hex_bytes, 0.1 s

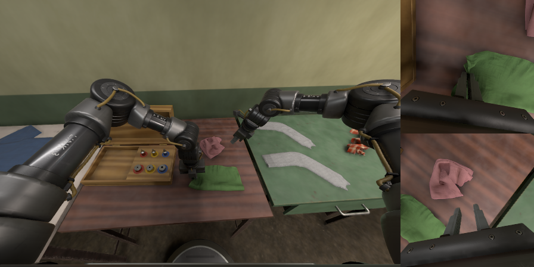R 186 531 487, -27 94 22, 62 0 78, 29. L -30 616 317, 5 100 1, 100 -5 4, 5. Base. Head 0 45. Camera 631, 0 71 71, 100 0 0

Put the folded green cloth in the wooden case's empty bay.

800800800800800800BC9800800800800800800FFF800800800800800
